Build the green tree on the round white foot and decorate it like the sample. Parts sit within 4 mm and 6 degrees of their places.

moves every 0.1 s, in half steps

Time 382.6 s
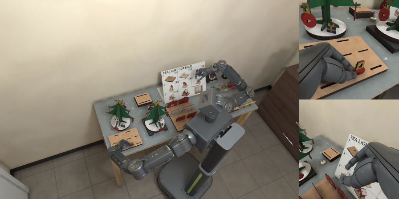C554 R613824542457577453426500567008t512525605i513554606m505537562r492534555l482533550e705831515 L485901434572569512527488404000t513466605i514453605m506463557r492466551l482467546e502829363

L500482500
L496462500500494500500
L477440502501482502500
L453428508501466502500
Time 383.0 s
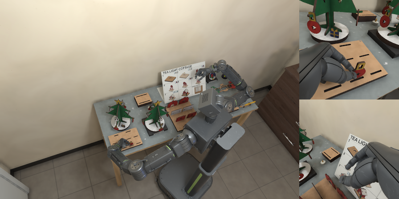C554 R613824542457577452426500567008t512525605i513554606m505537562r492534555l482533550e705831515 L482895435570569516532488406000t512465605i514453605m506463557r492466551l482467546e502827361

L429420524503458501500
L414416538504456500500
L405416551504460500500
L403418561503462501500t502494498m500500499r500499499l500499499
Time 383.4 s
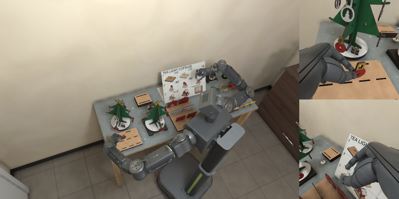C554 R613824542457577453426500567008t512525605i513554606m505537562r492534555l482533550e705831515 L468882442565569533553490416000t512465605i514453605m506463557r492466551l482467546e502823360

L402422568503464501500
L402428572503464501500
L402434577503464501500e469504569
L403440583503462501500e469502578
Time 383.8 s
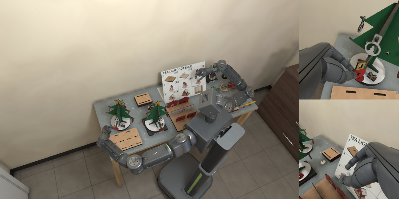C554 R613824542457577453426500567008t512525605i513554606m505537562r492534555l482533550e705831515 L451871454557569545569490428000t513465605i514453605m506463556r492465550l482466546e498825368

L402448590503460501500e470500588
L404460596503458501500e472502598
L411478601503456501500e478504604
L421500608504454500500e485506610
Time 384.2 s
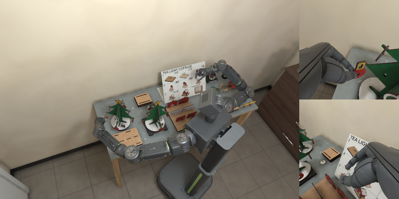C554 R613824542457577453426500567008t512525605i513554606m505537562r492534555l482533550e705831515 L435865470545568558584491446000t513465605i514453605m506463556r492465550l482466545e494825384

L441532607504450500500
L461560602502450499500
L486582585502454499500
L508594567503460501500
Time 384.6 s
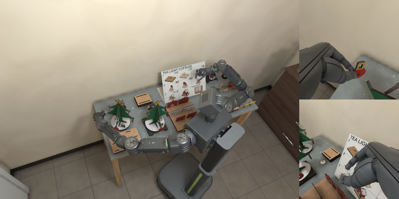C554 R613824542457577453426500567008t512525605i513554606m505537562r492534555l482533550e705831515 L428874486529566569595490470000t513465605i514453605m506463556r492465550l482466545e493828399

L519590544503470501500
L523574529503478501500
L519546515
hold
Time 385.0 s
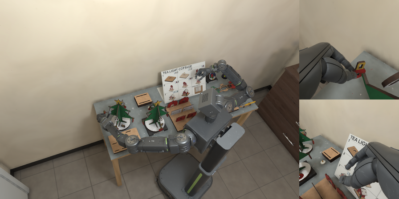C554 R613824542457577453426500567008t512525605i513554606m505537562r492534555l482533550e705831515 L431886491520566573598491481000t513465605i514453605m506463556r492465550l482466545e493831403

L504508500
hold
hold
hold
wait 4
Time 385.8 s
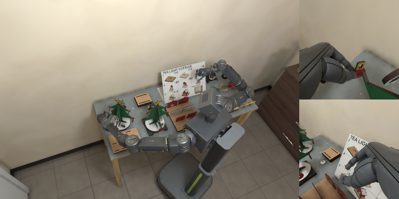C554 R613824542457577452426500567008t512525605i513554606m505537562r492534555l482533550e705831515 L431886492520566573598491482000t513465605i514453605m506463556r492465550l482466545e494831404

L509496496500502509500
L515496495501504515500
L517496494503504514500
L517498494
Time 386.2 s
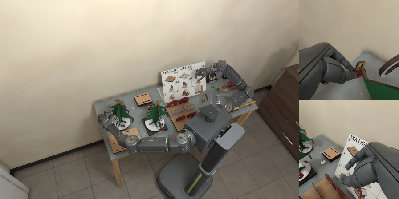C554 R613824542457577452426500567008t512525605i513554606m505537562r492534555l482533550e705831515 L432886491517567573598496480000t513465605i514453605m506463556r492465550l482466545e493829402

L515498495e496478495
L512498497
hold
hold
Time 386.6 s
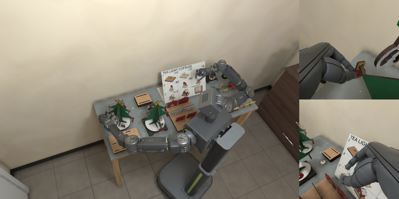C554 R613824542457577452426500567008t512525605i513554606m505537562r492534555l482533550e705831515 L434886491517566573598498480000t513465605i514453605m506463556r492465550l482466545e492826401

hold
hold
L504498498
hold
L507500496
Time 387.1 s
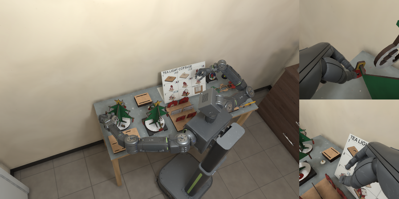C554 R613824542457577452426500567008t512525605i513554606m505537562r492534555l482533550e705831515 L434886491517566573598498480000t513465605i514453605m506463556r492465550l482466545e492826401

L513502496500502500500
L516504497500504500500
L516504497
L512504497
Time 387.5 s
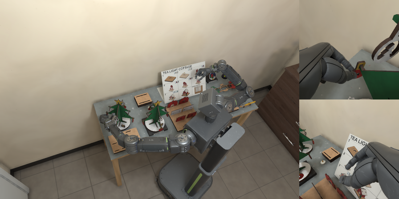C554 R613824542457577452426500567008t512525605i513554606m505537562r492534555l482533550e705831515 L436887490518566573598498478000t513465605i514453605m506463556r492465550l482466545e492825400

hold
Lt500497499i500503499
Lt501500500i500501500
Lt500501500i500499500
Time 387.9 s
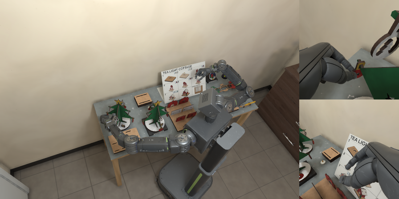C554 R613824542457577452426500567008t512525605i513554606m505537562r492534555l482533550e705831515 L437888490518566573598498478000t513466605i513452606m506463556r492465550l482466545e492825400

Lt500502500i500498500
Lt500502500i500498500
Lt500503500i500497500
Lt500508500i499494500m500500502r500500502l500500501
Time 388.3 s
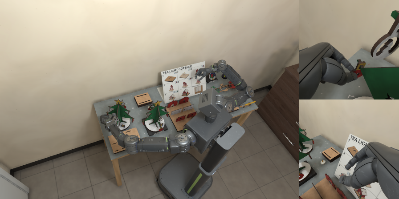C554 R613824542457577452426500567008t512525605i513554606m505537562r492534555l482533550e705831515 L437888490518566573598498478000t513468605i514450606m506463556r492465550l482466545e492825400

Li499496500
Ll500500501
Lt500502500m499500502r500500502l500500501
Ll500500501
Lm500500502r500500502l500500501
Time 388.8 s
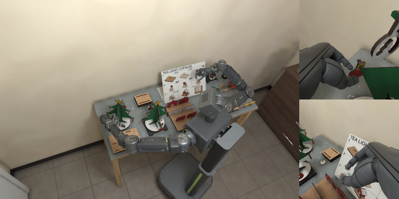C554 R613824542457577452426500567008t512525605i513554606m505537562r492534555l482533550e705831515 L437888490518566573598498478008t513475605i513446606m505463560r492465554l481466547e492825400

Lm500500502l500500501
Lr500501501l500500501
Ll500500501
Lm500500501r500501501l501501502
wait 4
L504498498
hold
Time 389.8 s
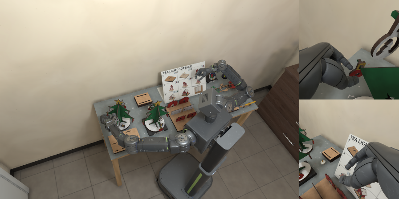C554 R613824542457577452426500567008t512525605i513554606m505537562r492534555l482533550e705831515 L437888490518566573598498478008t513475605i513446606m505463562r492466555l482467550e492825400

hold
hold
hold
L499482480
L499466461
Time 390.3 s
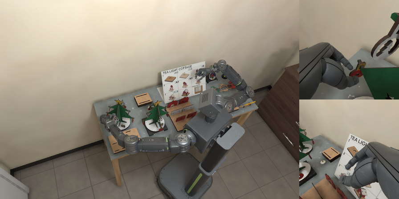C554 R613824542457577452426500567008t512525605i513554606m505537562r492534555l482533550e705831515 L436886489518566573598498478008t513475605i513446606m505463562r492466555l482467550e492824400

L509450431498510501500
L528440411496520502500
L548432398495530503500
L566424399493534504500
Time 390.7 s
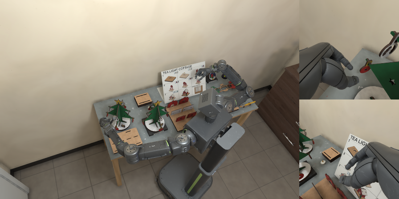C554 R613824542457577452426500567008t512525605i513554606m505537562r492534555l482533550e705831515 L441878475525568569595498468008t513475605i513446606m505463562r492466555l482467550e493822384

L580422405493534504500
L590424411495534503500
L597426417495534503500
L603428423495532503500
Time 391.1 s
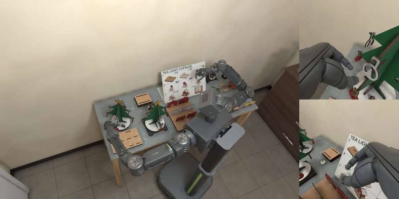C554 R613824542457577452426500567008t512525605i513554606m505537562r492534555l482533550e705831515 L455866460535571561588498452008t513475605i513446606m505463562r492466555l482467550e499818364

L607428428495532503500
L609428431495530503500
L612428434497530504500
L614430438497530504500
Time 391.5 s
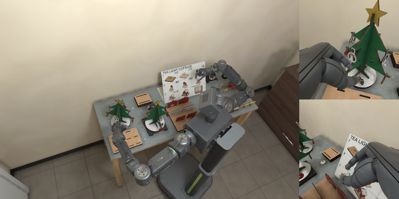C554 R613824542457577452426500567008t512525605i513554606m505537562r492534555l482533550e705831515 L472854449542574553579499439008t513475605i513446606m505463562r492466555l482467550e509813349

L616430441497530504500e565484433
L618432445495532504500e564492440
L613436449495532504500
L604442454495532504500
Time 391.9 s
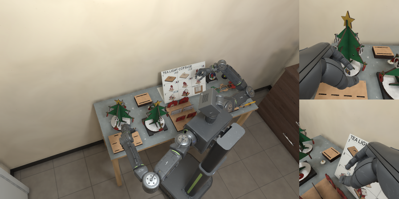C554 R613824542457577452426500567008t512525605i513554606m505537562r492534555l482533550e705831515 L491843440548576544568500427008t513475605i513446606m505463562r492466555l482467550e520810339

L574458468497524504500
L542476482
hold
hold
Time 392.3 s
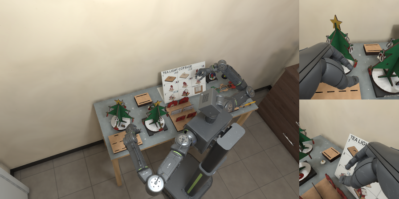C554 R613824542457577452426500567008t512525605i513554606m505537562r492534555l482533550e705831515 L498839437550577539562500422008t513475605i513446606m505463562r492466555l482467550e525810335

hold
hold
hold
hold
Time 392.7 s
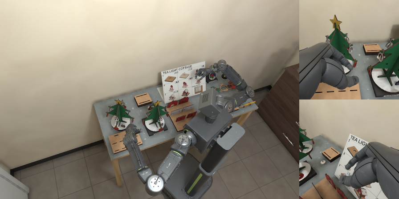C554 R613824542457577453426500567008t512525605i513554606m505537562r492534555l482533550e705831515 L498839437550577539562500421008t513475605i513446606m505463562r492466555l482467550e524810335

hold
hold
hold
hold
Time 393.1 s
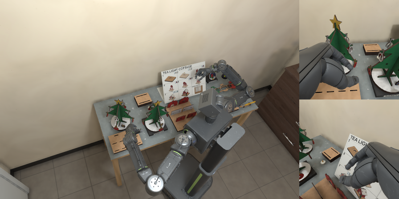C554 R613824542457577452426500567008t512525605i513554606m505537562r492534555l482533550e705831515 L498839437550577539562500421008t513475605i513446606m505463562r492466555l482467550e524810335

done
